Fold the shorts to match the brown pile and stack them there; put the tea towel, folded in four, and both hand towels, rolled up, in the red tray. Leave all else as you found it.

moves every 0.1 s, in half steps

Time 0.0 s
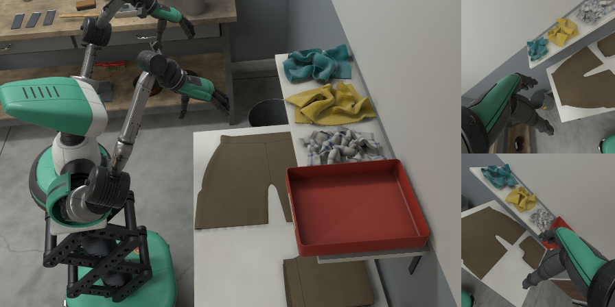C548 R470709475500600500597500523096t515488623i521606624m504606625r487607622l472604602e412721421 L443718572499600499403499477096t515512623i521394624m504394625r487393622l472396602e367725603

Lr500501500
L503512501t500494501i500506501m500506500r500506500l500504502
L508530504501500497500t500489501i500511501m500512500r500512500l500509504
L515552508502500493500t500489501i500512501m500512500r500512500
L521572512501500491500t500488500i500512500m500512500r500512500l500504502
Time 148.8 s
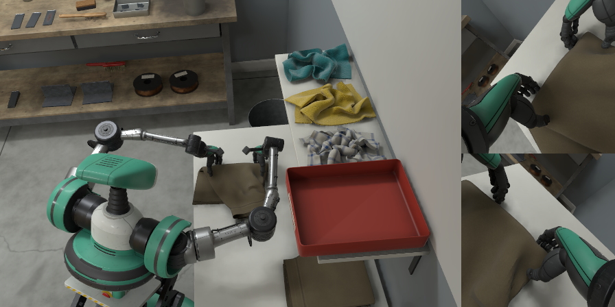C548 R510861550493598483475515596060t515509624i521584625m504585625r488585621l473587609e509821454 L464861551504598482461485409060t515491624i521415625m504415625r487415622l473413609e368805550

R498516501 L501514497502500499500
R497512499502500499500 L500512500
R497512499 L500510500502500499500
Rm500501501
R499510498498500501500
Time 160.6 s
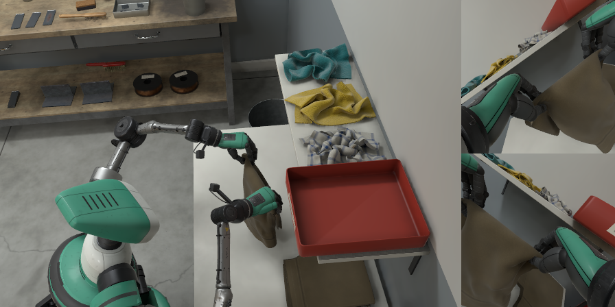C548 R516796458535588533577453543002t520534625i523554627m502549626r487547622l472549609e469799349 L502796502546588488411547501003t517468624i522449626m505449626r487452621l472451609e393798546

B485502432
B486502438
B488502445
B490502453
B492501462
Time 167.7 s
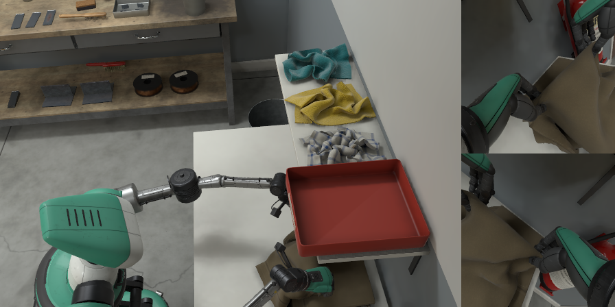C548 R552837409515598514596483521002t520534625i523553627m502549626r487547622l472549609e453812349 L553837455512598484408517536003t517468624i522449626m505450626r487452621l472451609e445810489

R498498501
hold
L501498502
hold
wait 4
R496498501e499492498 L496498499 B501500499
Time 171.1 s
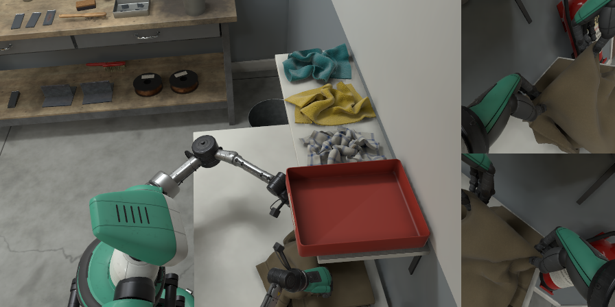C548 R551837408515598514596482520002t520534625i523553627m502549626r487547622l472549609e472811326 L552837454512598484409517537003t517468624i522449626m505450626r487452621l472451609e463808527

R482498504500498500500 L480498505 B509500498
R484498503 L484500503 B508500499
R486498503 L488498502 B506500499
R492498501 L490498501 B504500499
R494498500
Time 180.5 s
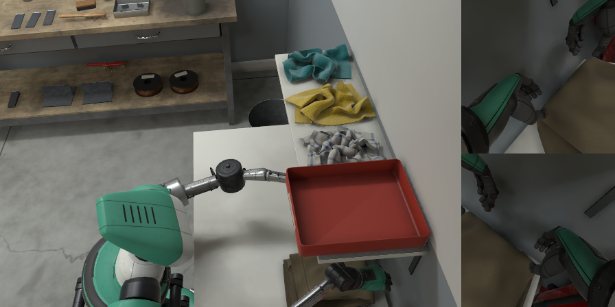C548 R592840411518597515595479521034t514522624i521571625m504571625r488572621l473574609e488813355 L591841457515597482409520536033t515477625i521429626m504429625r488429622l472427609e484812501

R457488491497502492500 L458484508503494490500e471484569
R439482489496502487500 L439480512504492486500e455478587
R429480484495500485500 L427478514503492484500
R427480483495500485500 L425478515501492485500
R428480482496500487500e467490435 L425480515502492487500
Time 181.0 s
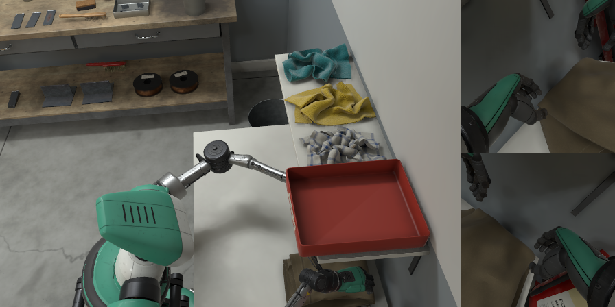C548 R579837408529595512593469521034t514522624i521571625m504571625r488572621l473574609e481813335 L577837459527595486410530531033t515477625i521429626m504429625r488429622l472427609e472809522

R430480481496500489500e465490440 L427478516502492487500
R432480479496500493500e466492448 L429478520503492490500
R433480478e468492456 L429478522501494497500
R437478475 L432478523501496502500
R436480473 L432480525501496504500
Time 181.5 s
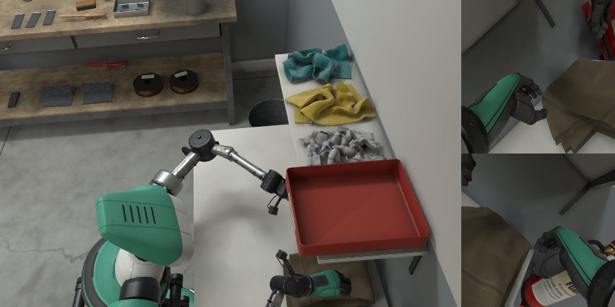C548 R559831401536593509590463521033t514522624i521571625m504571625r488572621l473574609e472811321 L556831465536593490410537524033t515477625i521429626m504429625r488429622l472427609e458808535

R437478471499500504500 L433478527501496504500
R437478471 L434476529501496504500
R437478469 L434476531
R438478466e456492464 L435478533501496504500e446496529
R439476464499500504500e455490467 L434478535501496504500
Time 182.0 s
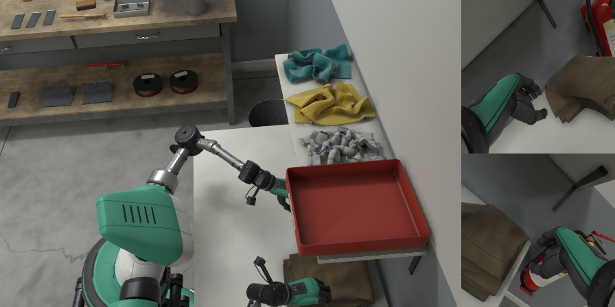C548 R542826393535593509591464521033t514522624i521571625m504571625r488572621l473574609e461810310 L538825472534593492409535521033t515477625i521429626m504429625r488429622l472427609e444808543

R441476463e453494467 L434476537501496504500
R449480467 L444480534501496504500
R459484474 L456484527
R475490481 L472492518
hold
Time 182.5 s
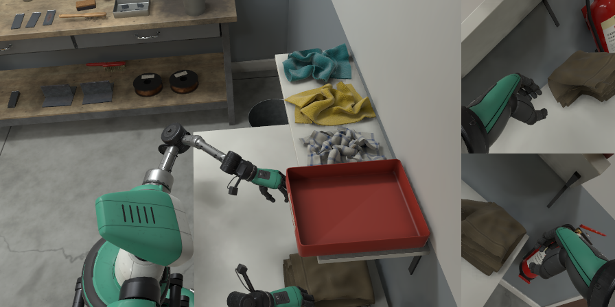C548 R530821385534594508591465521033t514522624i521571625m504571625r488572621l473574609e451809304 L524821479533594493408534519033t515477625i521429626m504429625r488429622l472427609e432811548

hold
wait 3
R500500500
hold
hold
hold
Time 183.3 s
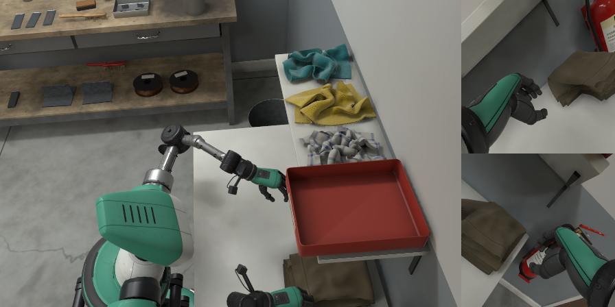C548 R530821385534594508591465521033t514522624i521571625m504571625r488572621l473574609e451809303 L525821479533594493408534519033t515477625i521429626m504429625r488429622l472427609e432811548

B500503500
B500512502
B499524504
B499537505
B499547506
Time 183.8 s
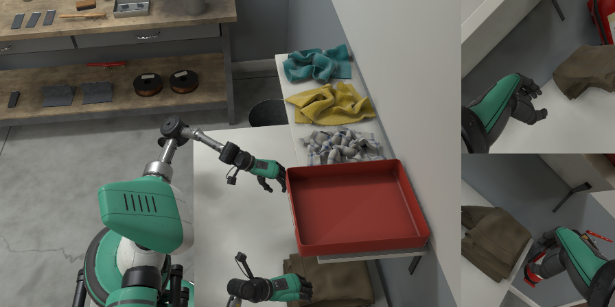C548 R530821398534594509591465522033t514522624i521571625m504571625r488572621l473574609e452809314 L523821493533594494408534518033t515477625i521429626m504429625r488429622l472427609e431811558

B498553507
B497557508
B498558509
B498556508
B498550507
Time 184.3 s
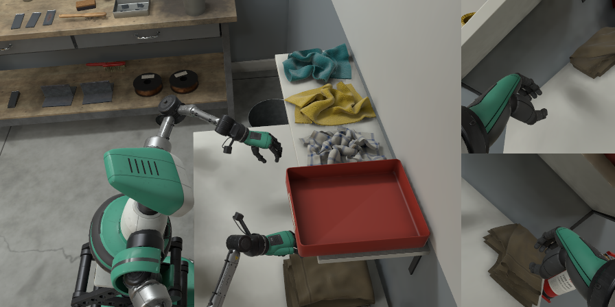C548 R529821430533594509590465525033t514522624i521571625m504571625r488572621l473574609e453809345 L520821525533594494407534516033t515477625i521429626m504429625r488429622l472427609e425811589

B499542506
L498496494 B499531505
B499519503
R500500494
hold
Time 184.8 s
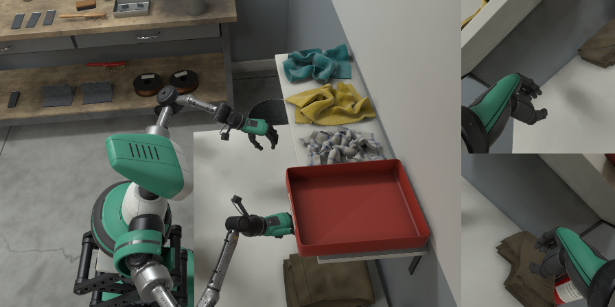C548 R529821446533594510590465526033t514522624i521571625m504571625r488572621l473574609e454809361 L518821541533594494407534514033t515477625i521429626m504429625r488429622l472427609e422811604

hold
hold
hold
hold
R499502498 L499500498
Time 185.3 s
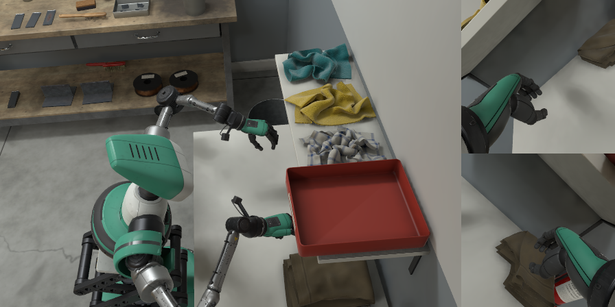C548 R529821446533594510590465526033t514522624i521571625m504571625r488572621l473574609e454809361 L518821540533594495407534514033t515477625i521429626m504429625r488429622l472427609e422811604

hold
Re496490499 L500502500e496490499
Re494484500 Le492482501
R500498500e491480499 Le491478499
Re491482499 Le492480501
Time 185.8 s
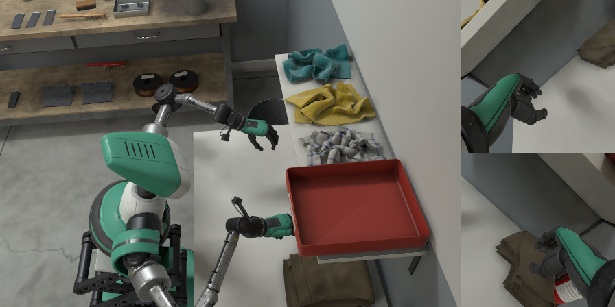C548 R529821446533594510590465526033t514522624i521571625m504571625r488572621l473574609e453807360 L518821540533594495407534514033t515477625i521429626m504429625r488429622l472427609e421808604

Re491480499 Le492476501
R500502500e489476499 L503502501e489474499
Re489474499 Le490470501
Re487472500 Le491468499
Re487468500 Le489466499
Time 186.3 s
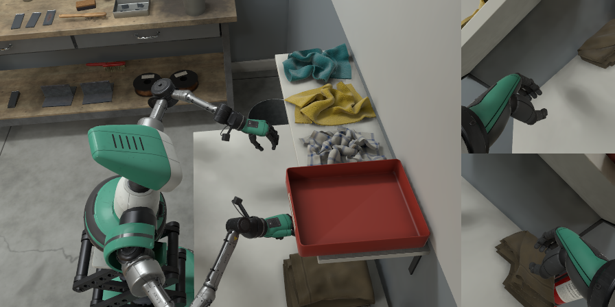C548 R529821446533594510590465526033t514522624i521571625m504571625r488572621l473574609e450800360 L518821540533594495407534514033t515477625i521429626m504429625r488429622l472427609e418800603

Re488466502 Le489462499
Re490468501 Le491460499
R500502500e490470501 Le493464498
Re491472503 L500502500e495468497
Re491466503 Le493460498
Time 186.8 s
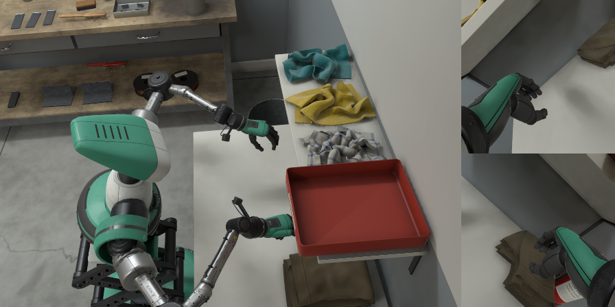C548 R529821446533594510590465526033t514522624i521571625m504571625r488572621l473574609e447792361 L518821540533594495407533514033t515477625i521429626m504429625r488429622l472427609e416791603

R497500499e491466503 Le495458497
Re492470503 Le497464497
Re495474504 Le497470497
Re495476504 Le499472496
Re496474506 L500500500e499470496
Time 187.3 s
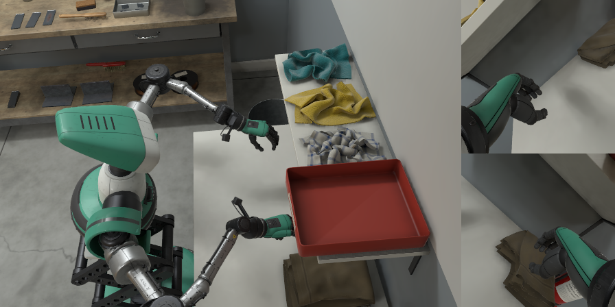C548 R529822446533594510590466526033t514522624i521571625m504571625r488572621l473574609e445783361 L518821540533594495407533514033t515477625i521429626m504429625r488429622l472427609e415781602

Re496470506 Le501466496
Re496472506 Le501466496
Re496474506 Le501468496
Re496470508 Le503466495
Re496470508 L499500498e503464495
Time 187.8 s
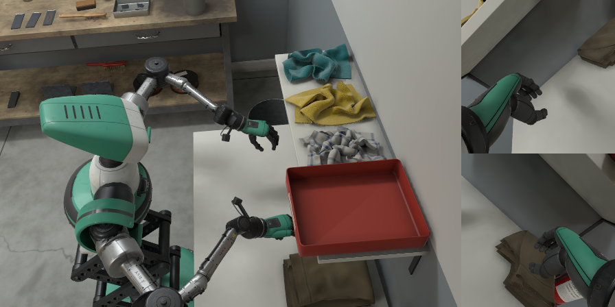C548 R529821446533594510590465526033t514522624i521571625m504571625r488572621l473574609e444776363 L518821540533594495407534514033t515477625i521429626m504429625r488429622l472427609e415772601

Re496470508 Le504462492
Re497468510 Le504462492
Re499466509 L500498500e504462492
R498500501e499470509 Le504464492
Re499472509 Le506466492
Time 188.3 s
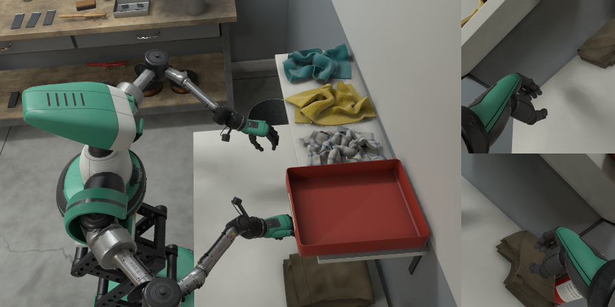C548 R529821446533594510590465526033t514522624i521571625m504571625r488572621l473574609e443767365 L518821540533594495407533514033t515477625i521429626m504429625r488429622l472427609e416762599

Re499472509 Le506468492
R499498498e499472509 Le506470492
Re499474509 Le506470492
Re499474511 Le506472492
Re501478508 Le506476492
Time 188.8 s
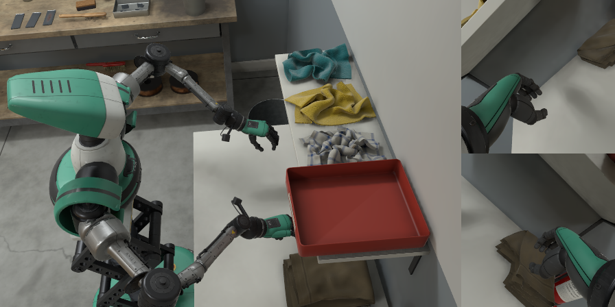C548 R529821446533594510590465526033t514522624i521571625m504571625r488572621l473574609e443760368 L518821540533594495407533514033t515477625i521429626m504429625r488429622l472427609e418754597

Re501482508 L500498500e504480494
R498500501498500501500e500488506 L499500498e504486494
Re500486506 Le503486495
Re499488504 Le503488495
hold
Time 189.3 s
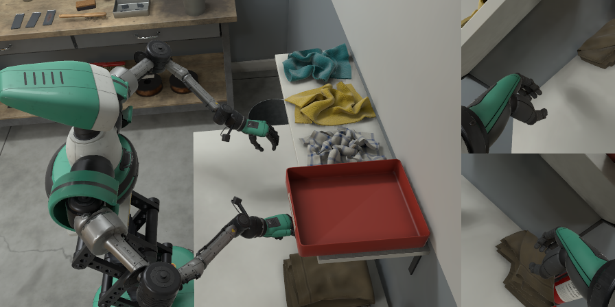C548 R529821446533594510590466526033t514522624i521571625m504571625r488572621l473574609e443756369 L518821540533594495407534514033t515477625i521429626m504429625r488429622l472427609e419749595

Re499492503 L500498500e501492497
Le503494497
hold
hold
hold
hold
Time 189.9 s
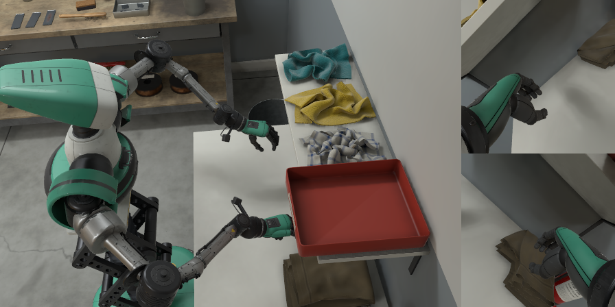C548 R529821446533594510590466526033t514522624i521571625m504571625r488572621l473574609e443755370 L518821540533594495407533514033t515477625i521429626m504429625r488429622l472427609e420748595

hold
R484484497500498500500 L490480497500504500500
R466468494 L482458491
R451448491501498502500 L473434484499506498500
R442434490499496503500 L468420479500508500500
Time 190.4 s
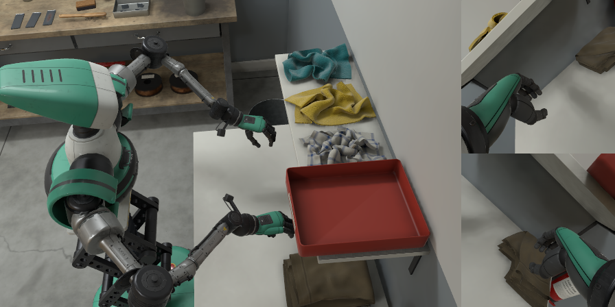C548 R521813444532594510590466527033t514522624i521571625m504571625r488572621l473574609e439752365 L514811538534594493408534517033t515477625i521429626m504429625r488429622l472427609e416745597

R441428488499496503500e461460465 L471414476500510500500
R448426490499496504500 L478414474500510500500
R461424490499496504500 L488416472500510500500
R470424491497496505500 L497414472500510500500
R478418491498494507500 L502410470500510500500
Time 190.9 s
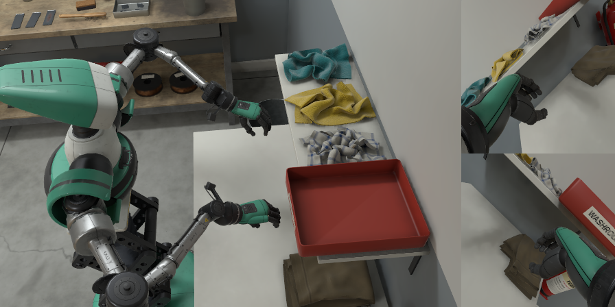C548 R509793441529595510590469531033t514522624i521571625m504571625r488572621l473574609e429743357 L510788530533594490410535526033t515477625i521429626m504429625r488429622l472427609e411738599

R482414491498494507500 L507406464500512500500e513458489
R484410491500494506500 L511406463501514502500e520452485
R487410492499494504500 L514408461500514500500e520456485
R492414494497492505500 L518420460500514500500
R496412495497492505500 L523426456500512500500
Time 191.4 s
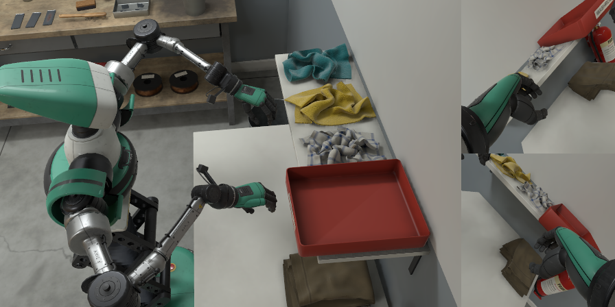C548 R506770439524597510589474538033t514522624i521571625m504571625r488572621l473574609e423736355 L514764520531594486414534537033t515477625i521429626m504429625r488429622l472427609e417727595

R504416499496490508500 L530444456500512500500
R513418502495488510500 L539456453500514500500
R524422509496486512500e533464523 L557466449500514500500
R532426513495486510500e540460531 L569474447500514500500
R532440513496488508500 L565482455497512499500
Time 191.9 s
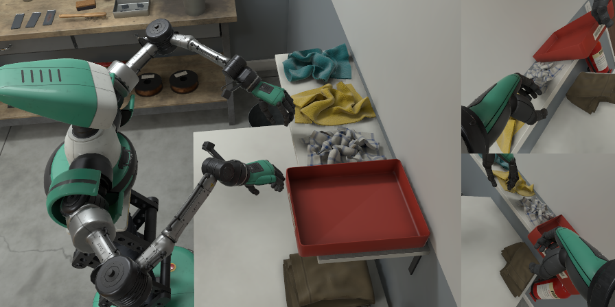C548 R510749441515599508586483549033t514522624i521571625m504571625r488572621l473574609e430728360 L528754506529594483419534548033t515477625i521429626m504429625r488429622l472427609e430721584

R525458511498490507500 L550490466497508499500
R513478506 L526496483
hold
hold
hold
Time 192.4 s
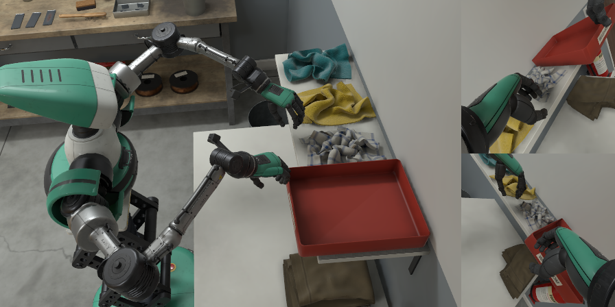C548 R513745442512599508584486552033t514522624i521571625m504571625r488572621l473574609e434725363 L533754503529594482420534549033t515477625i521429626m504429625r488429622l472427609e436721579

hold
hold
R502502499 L503500501
R502502499 L503500501
hold
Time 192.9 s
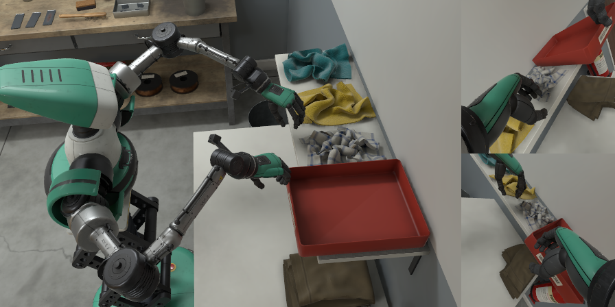C548 R513746442512599508584486552033t514522624i521571625m504571625r488572621l473574609e434726363 L533754503529594482420534549033t515477625i521429626m504429625r488429622l472427609e436721579

L500500500
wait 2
L511504494504492507500t500494500i500506500m500505500r500506500l500505500
L520508489507484515500e524476460
L523512486508482518500m500505500l500505500
L521512487510482518500t500496499i500502499m500501500
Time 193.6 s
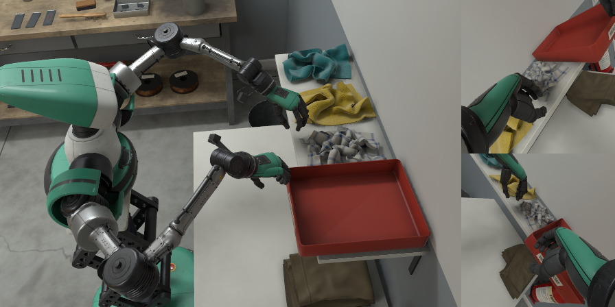C548 R513746442512599508584486552033t514522624i521571625m504571625r488572621l473574609e434726363 L537756502522597488413525543023t515472625i521434626m504433625r488434622l472431609e440718572

L519514487510482518500t500492498i500504499m500502499
L516516490508482518500t499500500i500501500m500501500
L512522492508482516500
L508524493506484513500t500504501
L509520495505488509500i500499500
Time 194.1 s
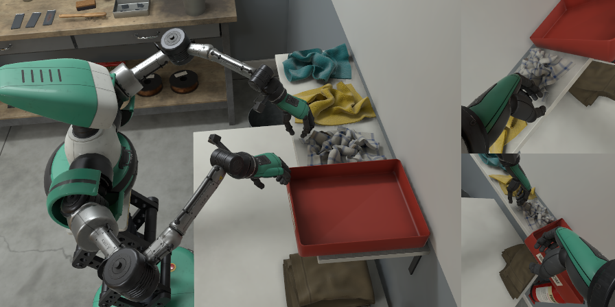C548 R513746442512599508584486552033t514522624i521571625m504571625r488572621l473574609e434726363 L540761500507600497405508530020t515470624i521436625m504435625r488435622l472432609e447716561

L509516495503490508500
L511510494502494506500
L511506496
L508504497
L504506499
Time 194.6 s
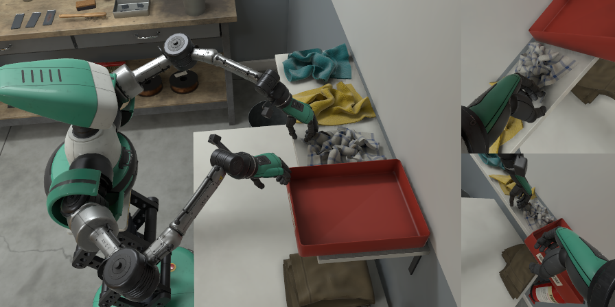C548 R513746442512599508584486552033t514522624i521571625m504571625r488572621l473574609e434726363 L543764499503600499403503525021t515471624i521435625m504435625r488435622l472432609e449718556

hold
hold
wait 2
Lt500495500i500505500m500505500r500506500l500505500
hold
L500502500499500498500t500495500i500505500m500505500r500506500l500506500
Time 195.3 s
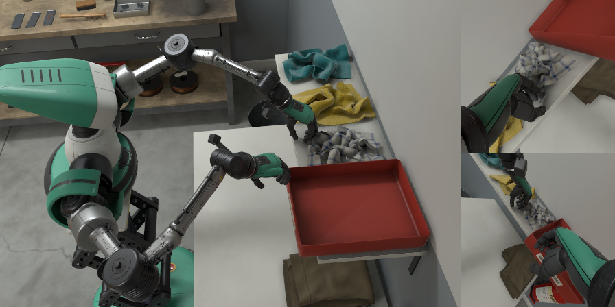C548 R513746442512599508584486552033t514522624i521571625m504571625r488572621l473574609e434726363 L543764499503600499403503525015t515468625i521439625m504438625r488439622l472436609e449718555

Lt500495500i500505500m500505500r500506499l500506500
Lt500495500i500505500m500505500r500506500l500506500
Lt500494500i500505500m500505500r500506500l500506500
L503502501t500494500i500505500m500505500r500505500l500506500
Lt500493500i500505500m500505500r500506500l500506500
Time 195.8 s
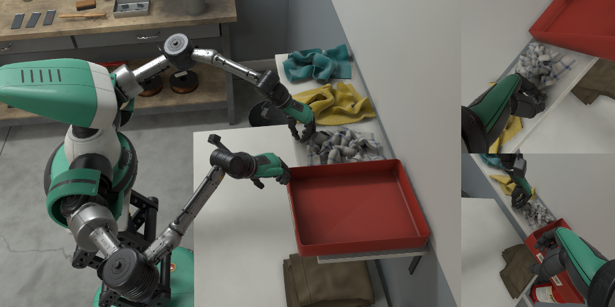C548 R513746442512599508584486552033t514522624i521571625m504571625r488572621l473574609e434726363 L543764499504600499403504525002t515462625i521445626m504445626r488447622l472445610e449718556

L502502499499500498500t500493500i500506500m500505500r500505500l501506500
Lt500492499i500507499m500506500r500504500
Li500504499m500501500
Lt501486495i499508497m500502498
Lt502479492i498512495m500504497
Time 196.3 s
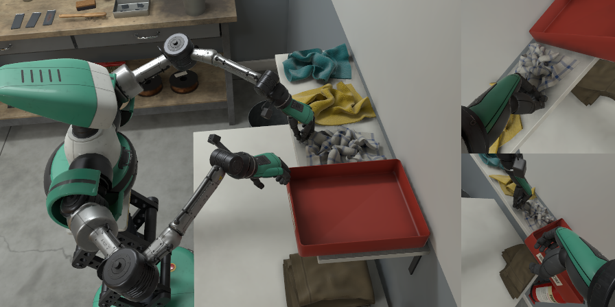C548 R513746442512599508584486552033t514522624i521571625m504571625r488572621l473574609e434726363 L543764499505600499403505525000t514459626i522447626m504451625r488453622l473451610e449718556

Lt503475490i498515494m500506497
L501502502
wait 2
Lt504482492m501505497
hold
L498500501
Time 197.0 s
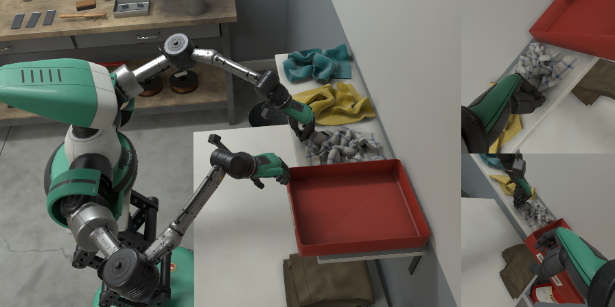C548 R513746442512599508584486552033t514522624i521571625m504571625r488572621l473574609e434726363 L543765499505600499403505525000t513453624i522451625m503450625r488453622l473451610e449718556

hold
hold
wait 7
L496490501499500498500
L493480504498502494500
L490476508497504491500
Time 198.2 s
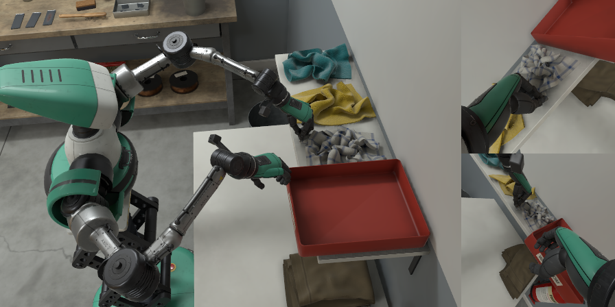C548 R513746442512599508584486552033t514522624i521571625m504571625r488572621l473574609e434726363 L542762500508600498404508526000t513453624i522450625m503450625r488453622l473451610e448717558

L486480509496508489500e482486529
L484482514496510487500e479488537
L482484515496508489500
L488492508497504492500
Lt502501500i499501499m501501499r500496500l500499500
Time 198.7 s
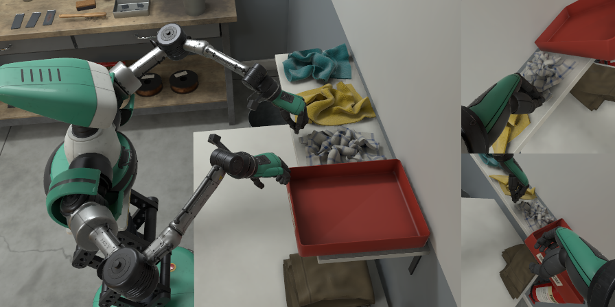C548 R513746442512599508584486552033t514522624i521571625m504571625r488572621l473574609e434725363 L539759502517598494407518531000t513453624i522450625m503450625r488453622l473451610e443715566

L500500500l500496500
Lt503499499i499502499
Lt502496498
Lt502498499i500502500m500501500
Lt501498499
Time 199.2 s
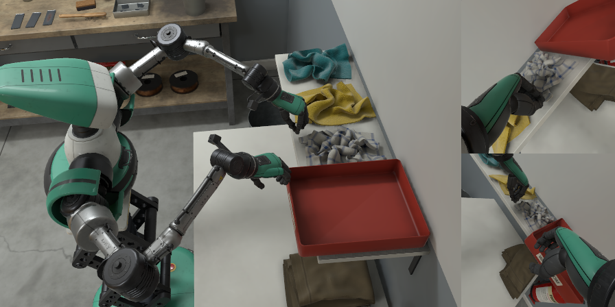C548 R513746442512599508584486552033t514522624i521571625m504571625r488572621l473574609e434725363 L539759502517598494407518531000t513456624i522449626m504449625r488449622l473447610e443715567

Lm499500500
Lt501499499i500501499
Lt501499499
Lt501499499
hold
hold
Li501498500
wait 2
